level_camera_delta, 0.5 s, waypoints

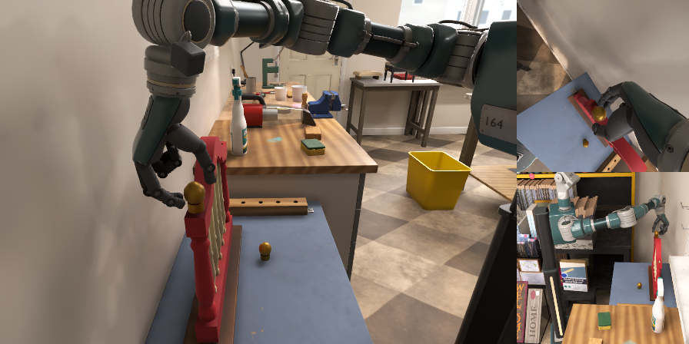R -99 201 397, 41 88 23, -84 47 -28, 39, tips 15 20 124, 24 74 125, 6 74 125, -10 40 66, -22 40 59. Base. Camera 1295, -1 41 91, 100 1 0

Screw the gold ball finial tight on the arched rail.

R502501499501366499501t500501500i500501499m500500500r500500500l500499501 B500500500
